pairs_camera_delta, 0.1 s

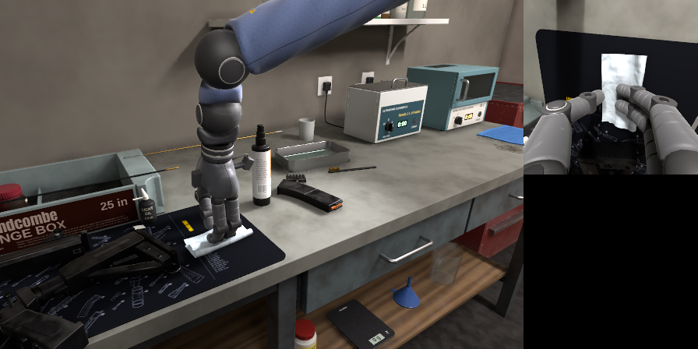R -103 113 738, -11 83 54, 56 50 -66, 17, tips 0 -22 177, 15 18 177, -15 18 177. Camera 419, -1 -92 -39

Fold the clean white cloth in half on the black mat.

position x=+1 y=-7 z=-9 rotation rx=-0.9 ry=-0.3 rz=-0.7 grip=+5 thumb thumb_x=+0 thumb_y=+0 thumb_z=+0 index index_x=+0 index_y=+6 index_z=+2 middle middle_x=+0 middle_y=+5 middle_z=+1
